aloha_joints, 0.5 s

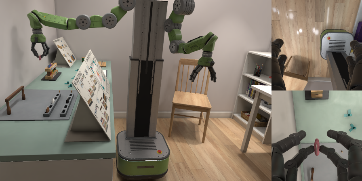R joints 90 42 30 27 131 122 -44, 58 -790 228, -12 0 -99, -2 100 0, 40, tips 18 -28 147, 18 28 147, -18 12 147, -18 -12 147. L joints 20 -37 57 93 61 -148 131, 356 294 163, -1 0 -100, 0 -100 0, 126, tips 18 74 147, 18 -74 147, -18 -74 147, -18 74 147. Torso joints 825. Base. Camera 1556 -317 502, -93 14 -33, 12 99 6
[0.349, -0.642, 0.990, 1.624, 1.057, -2.592, 2.278, 1.00, 0.018, 0.074, 0.147, 0.018, -0.074, 0.147, -0.018, -0.074, 0.147, -0.018, 0.074, 0.147, 1.571, 0.738, 0.516, 0.470, 2.286, 2.134, -0.772, 0.32, 0.018, -0.028, 0.147, 0.018, 0.028, 0.147, -0.018, 0.012, 0.147, -0.018, -0.012, 0.147, 0.825, 0.000, 0.000, 0.000]

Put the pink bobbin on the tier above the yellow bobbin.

[0.347, -0.635, 0.988, 1.617, 1.056, -2.590, 2.279, 1.00, 0.018, 0.074, 0.147, 0.018, -0.074, 0.147, -0.018, -0.074, 0.147, -0.018, 0.074, 0.147, 1.568, 0.738, 0.516, 0.470, 2.285, 2.134, -0.769, 0.32, 0.018, -0.029, 0.147, 0.018, 0.028, 0.147, -0.018, -0.003, 0.142, -0.018, 0.002, 0.142, 0.825, -0.117, 0.000, 0.002]
